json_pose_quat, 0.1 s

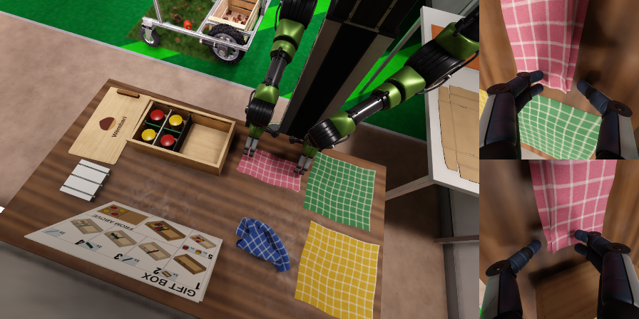R 355 -223 28, 31 0 -95, 95 0 31, 51, tips 0 -37 145, 12 31 147, -12 31 146. L 354 -15 28, 31 0 -95, -95 1 -31, 51, tips 0 37 145, 12 -32 146, -12 -32 147. Base. Camera 777 -179 813, -41 -8 -91, -34 94 7
{"right": {"position": [0.355, -0.223, 0.028], "rotation": [0.113, 0.697, 0.699, 0.112], "gripper": 0.051, "thumb": [0.000, -0.037, 0.145], "index": [0.012, 0.031, 0.147], "middle": [-0.012, 0.031, 0.146]}, "left": {"position": [0.354, -0.015, 0.028], "rotation": [0.110, -0.697, 0.700, -0.109], "gripper": 0.051, "thumb": [0.000, 0.037, 0.145], "index": [0.012, -0.032, 0.146], "middle": [-0.012, -0.032, 0.147]}, "base": [0.000, 0.000, 0.000]}

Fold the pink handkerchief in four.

{"right": {"position": [0.353, -0.223, 0.042], "gripper": 0.057, "thumb": [0.000, -0.039, 0.145], "index": [0.012, 0.033, 0.147], "middle": [-0.012, 0.033, 0.146]}, "left": {"position": [0.352, -0.015, 0.043], "rotation": [0.110, -0.696, 0.700, -0.110], "gripper": 0.055, "thumb": [0.000, 0.038, 0.145], "index": [0.012, -0.033, 0.146], "middle": [-0.012, -0.033, 0.146]}}
